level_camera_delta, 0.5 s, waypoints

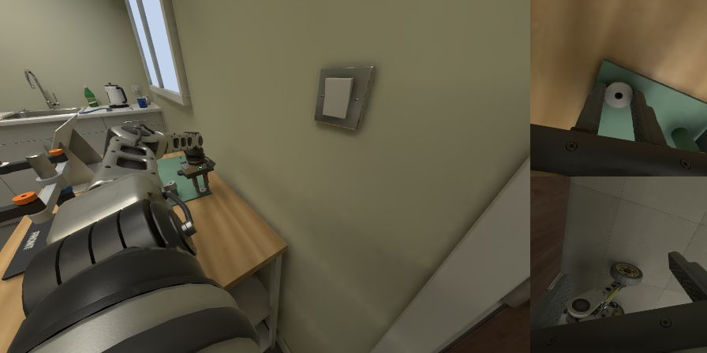R 336 508 -465, 0 100 0, -42 0 -91, 110. L -268 418 628, 0 100 0, -73 0 -69, 30. Base. Head 55 30. Camera 1225, 0 50 87, 100 0 0

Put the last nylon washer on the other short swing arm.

R500500500500500500500 L540420440500561500470 B499500500
